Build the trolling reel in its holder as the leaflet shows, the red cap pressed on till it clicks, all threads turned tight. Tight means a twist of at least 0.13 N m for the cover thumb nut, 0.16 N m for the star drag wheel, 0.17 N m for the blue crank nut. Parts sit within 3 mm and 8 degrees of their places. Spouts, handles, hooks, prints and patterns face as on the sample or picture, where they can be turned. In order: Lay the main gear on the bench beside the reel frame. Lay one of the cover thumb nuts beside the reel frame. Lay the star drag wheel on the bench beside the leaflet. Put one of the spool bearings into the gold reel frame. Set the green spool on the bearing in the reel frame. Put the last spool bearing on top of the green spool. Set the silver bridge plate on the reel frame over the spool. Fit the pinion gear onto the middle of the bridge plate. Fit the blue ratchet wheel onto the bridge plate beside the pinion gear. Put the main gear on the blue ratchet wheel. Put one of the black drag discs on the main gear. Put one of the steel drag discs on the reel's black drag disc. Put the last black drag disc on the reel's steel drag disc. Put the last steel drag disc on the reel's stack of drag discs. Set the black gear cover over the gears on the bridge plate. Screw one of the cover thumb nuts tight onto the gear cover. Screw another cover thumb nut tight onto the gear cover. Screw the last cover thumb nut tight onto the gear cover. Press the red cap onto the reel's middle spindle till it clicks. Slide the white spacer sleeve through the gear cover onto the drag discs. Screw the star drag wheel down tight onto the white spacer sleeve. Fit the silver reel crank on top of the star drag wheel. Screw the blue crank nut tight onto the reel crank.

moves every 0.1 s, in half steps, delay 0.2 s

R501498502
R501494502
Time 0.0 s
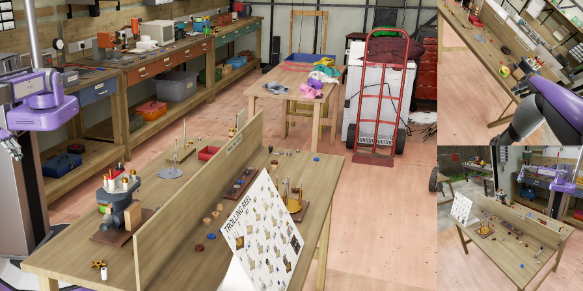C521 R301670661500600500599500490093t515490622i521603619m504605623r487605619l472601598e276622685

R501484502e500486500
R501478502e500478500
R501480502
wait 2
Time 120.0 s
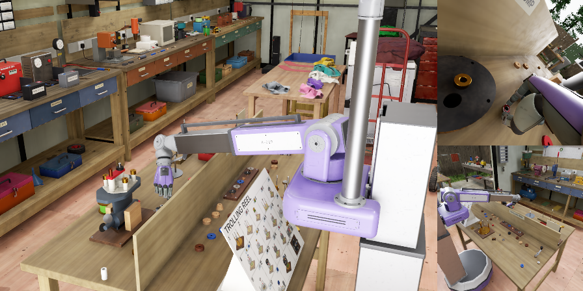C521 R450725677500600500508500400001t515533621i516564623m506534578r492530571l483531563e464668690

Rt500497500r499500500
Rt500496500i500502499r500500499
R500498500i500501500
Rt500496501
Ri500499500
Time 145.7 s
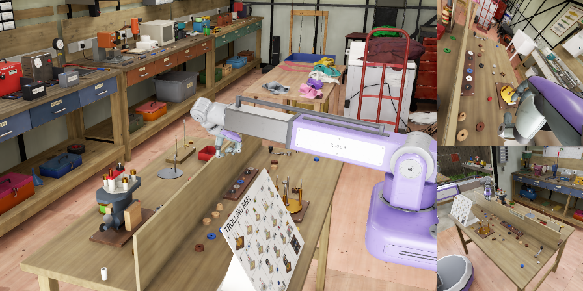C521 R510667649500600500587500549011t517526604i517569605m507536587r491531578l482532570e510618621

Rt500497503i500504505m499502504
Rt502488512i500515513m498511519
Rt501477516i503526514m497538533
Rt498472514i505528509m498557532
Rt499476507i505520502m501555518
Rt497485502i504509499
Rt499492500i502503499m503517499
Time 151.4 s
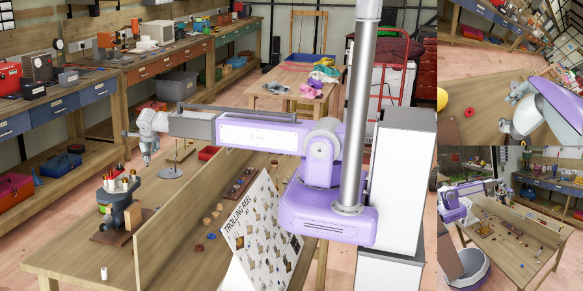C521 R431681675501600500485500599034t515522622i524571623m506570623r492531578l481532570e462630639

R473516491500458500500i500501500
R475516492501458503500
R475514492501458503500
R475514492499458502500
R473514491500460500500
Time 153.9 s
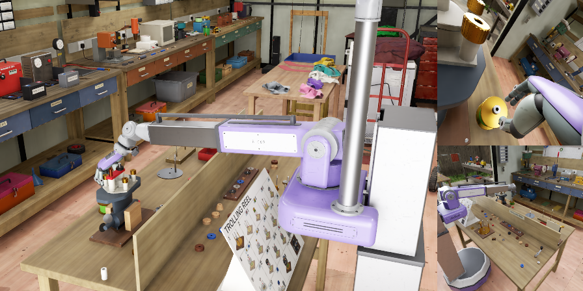C521 R394702663500600501409500459032t515524622i523571623m506571623r491531578l482532570e440648666

R500498500
R502498501
hold
R503506499
R505522496
R506536494503500499500
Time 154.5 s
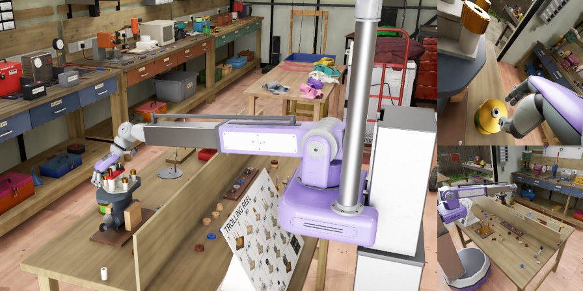C521 R392703662500600499413500451032t515524622i523571623m506571623r491531578l482532570e437650668

R506540494
R505536496
R502532497
R501520498
R503510499
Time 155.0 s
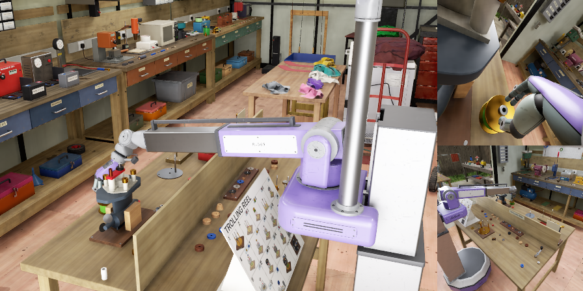C521 R393712661501600501413501451032t515524622i523571623m506571623r491531578l482532570e437657667

hold
R503502499t500504500i500496500m500496500
Rt500507500i500493500m500492500
Rt500511500i500490500m500489500
Rt500511500i500494500m500494500
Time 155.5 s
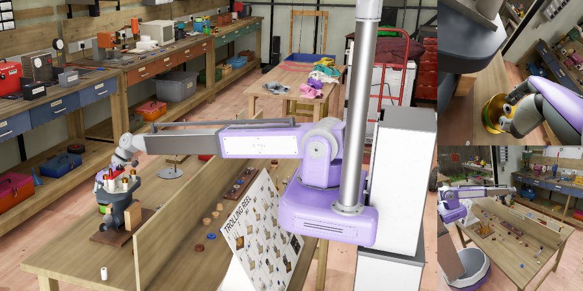C521 R393714661500600501413501451031t515524622i523570623m506571623r491531578l482532570e437659666

Rt500506500i500498500
Rm500498499
Rt501508497i499495499m500494498r500499498l501500499
Rt502517493i499490498m499490496r501499496l501499496
Rt502522490i498487496m499487494l502499496
Ri498488497m499488495r500499496l502499496
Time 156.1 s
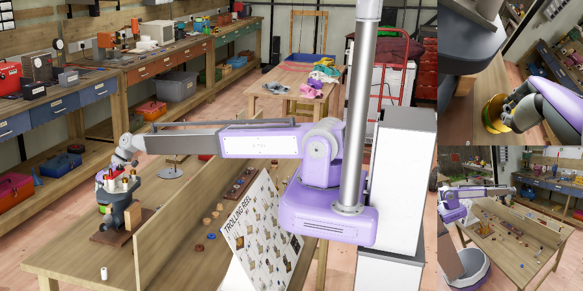C521 R393714661501600501413501451015t515533622i524563623m506562623r491531578l482532570e437659666

Rm500488495r500499496l502500496
Rt503521491i498488497r500499496l501499496
Rr500499496l501499496
Rt503520492i498489497r500499496l501499496
Rt502519492i498491497m499489496r500499496
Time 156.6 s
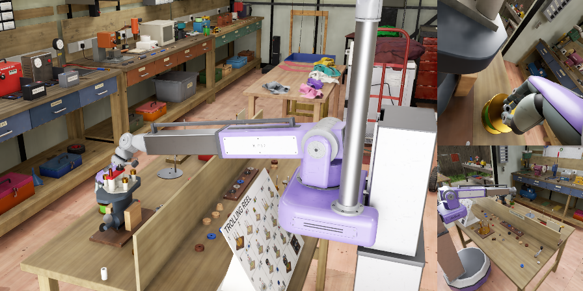C521 R393714661500600501413501451012t515534621i524561623m506561623r492530572l483531563e437659666

R503498502t502517494i498492498m499491497r500499496l500500497
R505484508r500499496
R509466520t502518493i498490498m500490496r500500496
R521446543l500501499
R532436566t501516494i499491498m500491496r500500497
R541438583t501515494i499492498r500500497
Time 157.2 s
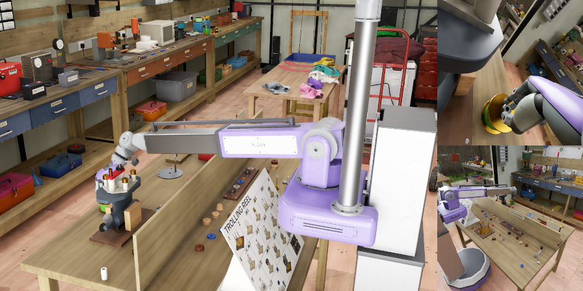C521 R393712663501600501413501451012t515534622i524561623m505561623r492528567l483530558e438657668

R543442587t501514495i499493499m500492497
R544444590r500501498
R543446584t501512496i498495499m501493497
R536460571
R531476554t501511496m500494497
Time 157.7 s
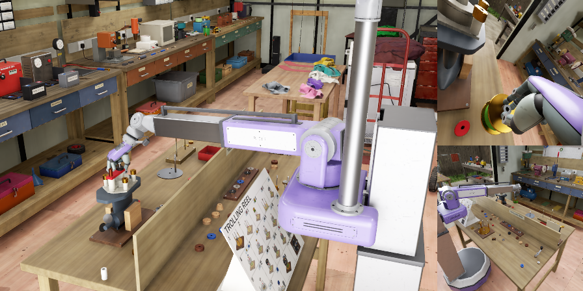C521 R402698682500600500413500451012t515533622i524560622m506561623r492528564l483531556e446645684

R518490532
hold
Rt501514495
Rt501515494i499494498m500493497
Rt501516494m500492497
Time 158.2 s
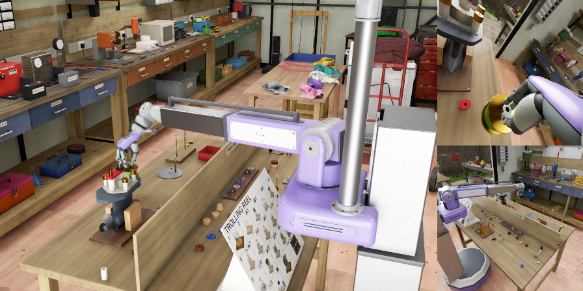C521 R408693694500600500413500451013t515532622i524561623m506561623r492529564l483531556e450640695

Ri499492498
Rt501519493i498490498m500489496
R501496498t502521492i498489497m500488495
hold
Rt501518493i498490497m499489495
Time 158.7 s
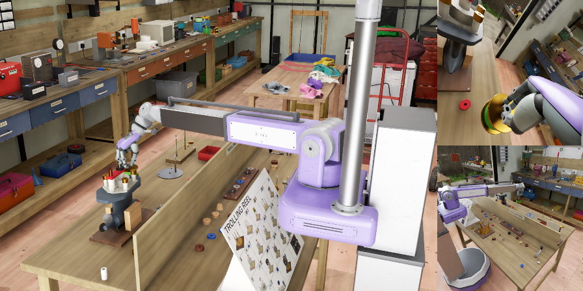C521 R408693693500600501413501451012t515534622i524561623m506561623r492529564l483531556e450640694

R501496498t501517494i498491498m499490496
hold
hold
R503496499t501516494i498492498m500491496 B497500500
Rt501514494i498494498m500492496 B488500500
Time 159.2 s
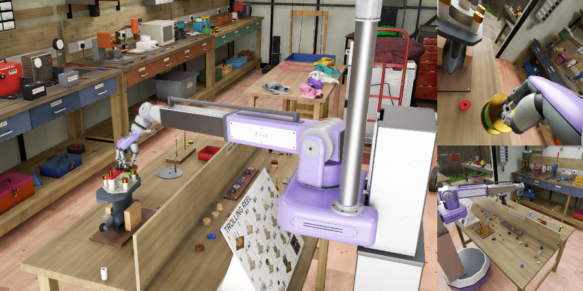C521 R408693693500600501413501451012t515534622i524561623m506561623r492529564l483531556e450640694

Rt500513496i499495499m500493497 B475500500
Rt500512496m500494497 B461500499
B450500499
B441500499
B436501500
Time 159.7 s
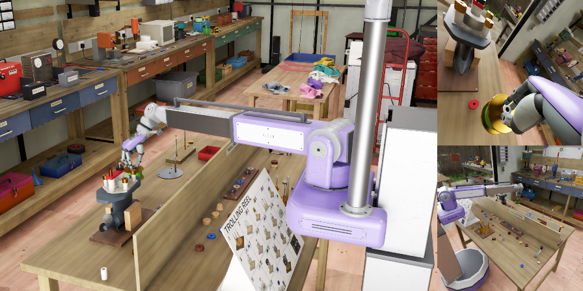C521 R414693691501600501413501451013t515533622i524560622m506560623r492529564l483531556e459640691

B433501499
B434500499
B438500499
B445500500
B454500500
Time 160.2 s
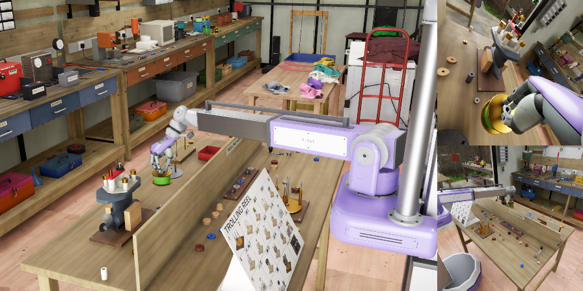C521 R448693679500600501413501451013t515533622i524560622m506561623r492529564l483531556e490640680

B465500500
B479500499
B492502500
B499512500
B501529501
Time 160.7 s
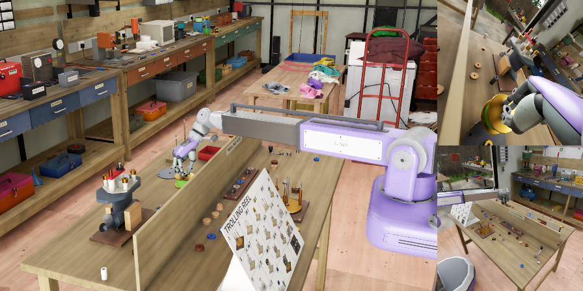C521 R468692672500600501413500451013t515533622i524560622m506561623r492529564l483531556e510640673

B500544501
B500551501
B500548501
B500538501
B500522500
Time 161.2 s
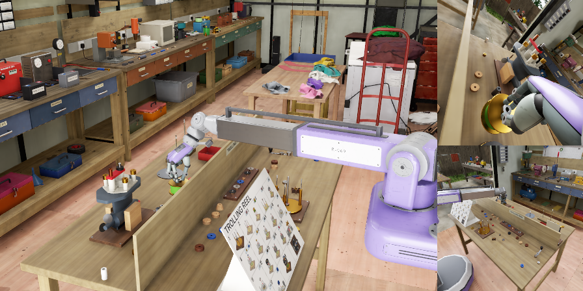C521 R462693656501600501413501451013t515533622i524560622m506561623r492529564l483531556e504640658

hold
Rt502513496
hold
hold
hold
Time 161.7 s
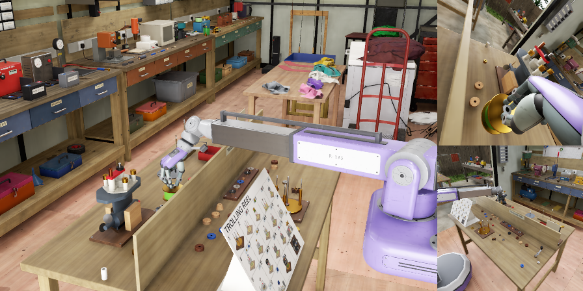C521 R459693647500600501413501451013t515533622i524560622m506561623r492529564l483531556e501640648

hold
hold
R503478502500512500500
R507458504500524500500t501512496
R511442504500534500500
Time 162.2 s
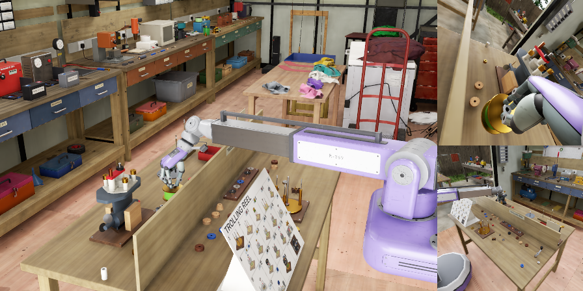C521 R458693647500600501413501451013t515533622i524560622m506561623r492529564l483531556e500640648

R513440506500538500500
R512438507500540500500
R515440507500540500500
R517442506502540501500
R522444506502540501500
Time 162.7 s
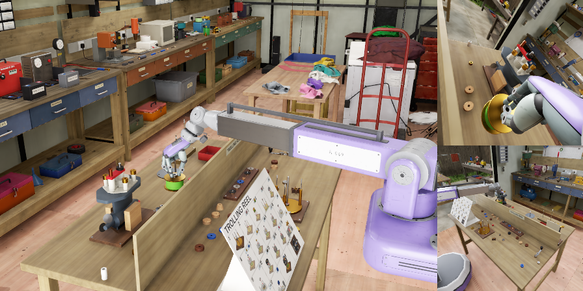C521 R460682648501600500404501473013t515533622i524560622m506561623r492529564l483531556e506630643

R524446507502540501500
R526450507500540500500
R529454506500540500500
R534458506500540500500
R538462507500540500500
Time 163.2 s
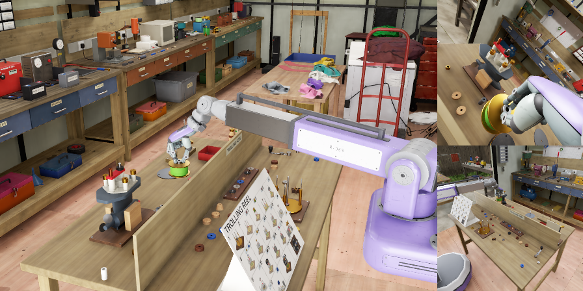C521 R465668650501600500401501510013t515533622i524560622m506561623r492529564l483531556e513619636

R543466507500542500500m501495498
R548474506500540500500
R553480504502540501500
R563486503502540501500
R571494503501540498500
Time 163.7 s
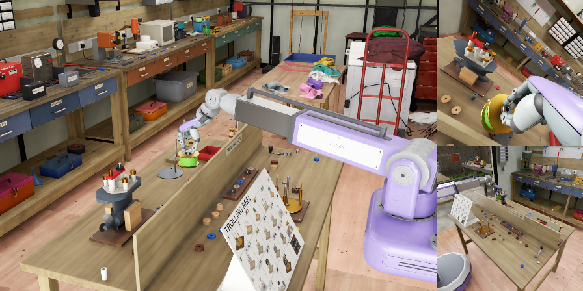C521 R473661652500600499409501541013t515533622i524560622m506561623r492529564l483531556e521612628

R575502503501540498500
R579506505500540500500
R581508505500540500500
R581508505498540499500
R579506505499540497500
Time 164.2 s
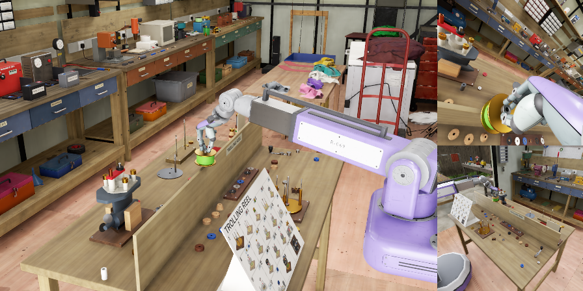C521 R491660653500600500430500572013t515533622i524560622m507561623r492529564l483531556e533612620

R579506508501540498500
R578504507501540498500
R578504507501540498500
R578504507499542497500
R576504509498542499500
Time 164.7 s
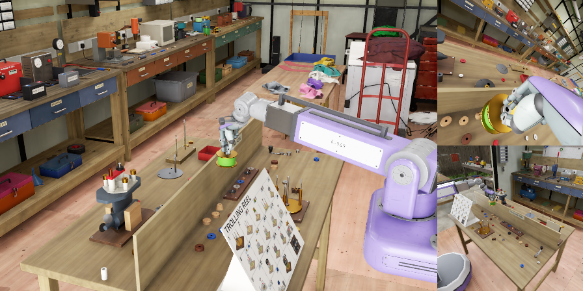C521 R510662655500600500459500591013t515533622i524560622m507561623r492529564l483531556e545614615

R576504509498540499500
R576504509501540498500
R576504509501540498500
R574502509501540498500
R569502509498540499500
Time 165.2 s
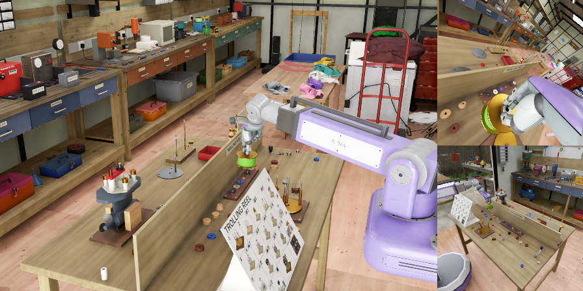C521 R529663657499600500492500600013t515533622i524560622m507561623r492529564l483531556e554616613

R568504508498540499500
R565506509499540497500
R561508507501540498500
R557510506501540498500
R552512506498540499500
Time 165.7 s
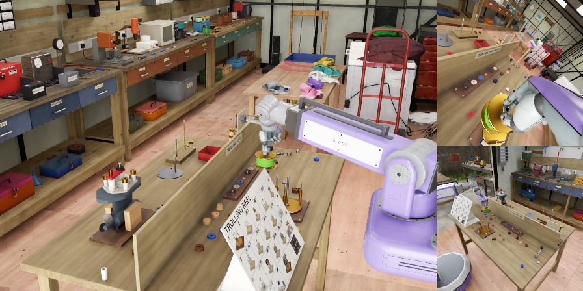C521 R546665659499600500526500596013t515533622i524560622m507561623r492529564l483531556e561617614

R548514506498540499500
R544514505498540499500
R540516503501540498500
R537518504501540498500
R531520502501540498500
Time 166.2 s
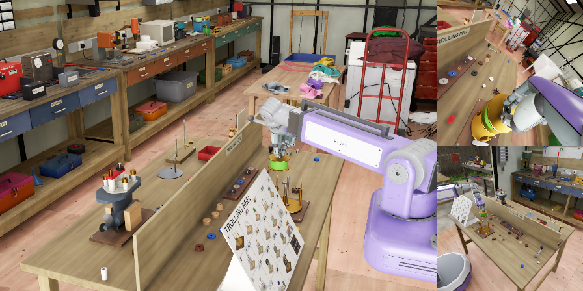C521 R558668660499600500555500584013t515533622i524560622m507561623r492529564l483531556e563620617

R528522500498540499500
R522522499498538499500
R517520499500534500500
R510512499500522500500
R504504500
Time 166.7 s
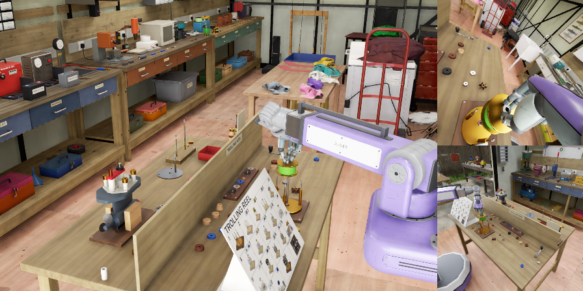C521 R566674661500600500582500558013t515533622i524560622m507561623r492529564l483531556e562624623

hold
hold
hold
R501504498
R501510498
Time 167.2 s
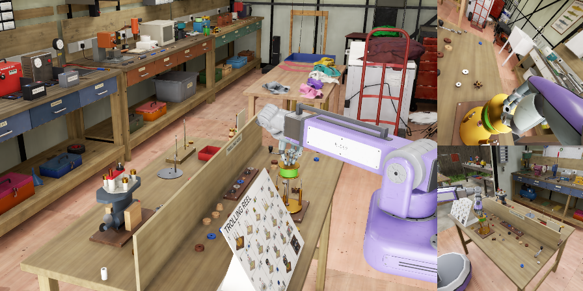C521 R567676661500600500587500549013t515533622i524560622m507561623r492529564l483531556e562626625

R500512500
R500510500
hold
hold
hold
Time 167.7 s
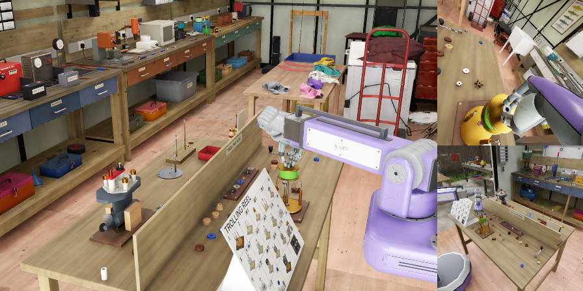C521 R567678661500600500587500550013t515533622i524560622m507561623r492529564l483531556e561628625

R501522498
R501544498
R500560500t502512495
R502562501
R502566501
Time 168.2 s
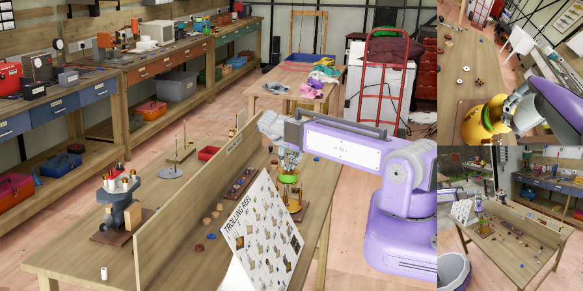C521 R567683661500600500587500550013t515533622i524560622m507561623r492529564l483531556e561632625

R503564499t502514495i498495499m499494498
R501562498t502516494i498494498m499493497
R501558498t502517494i498493498
R500546500i498492498m500492497
R500530500t501520492i498489497m500490496
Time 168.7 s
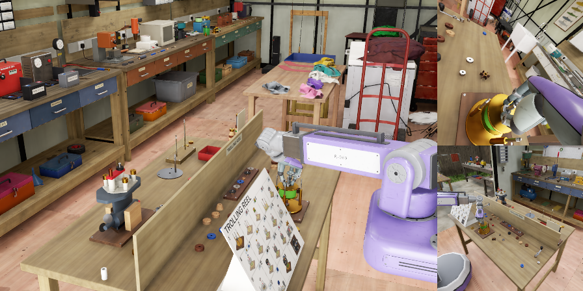C521 R567699661500600500587500550013t516533622i524561623m506561623r492529564l483531556e561645625

R503514499t501522491i498488497
Rt501521491
hold
R500500500t501520492i498490497
Rt500518493i498491498m500492497
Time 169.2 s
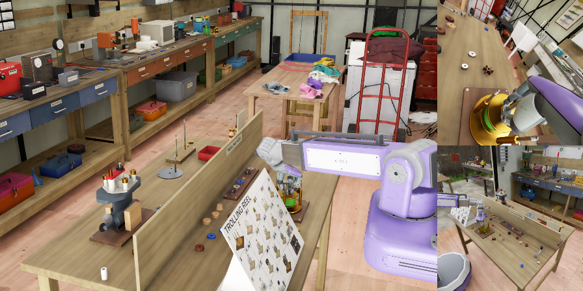C521 R567706661500600500587500550012t517533622i524561623m506560623r492529564l483531556e561651625

Rt500509497i499495499m500496498
Rt500499500i500499500m500499500r500500501
Ri500501500m500501500r500500501
Rr500500499
Rt500500499i500501500m500502500r500500499
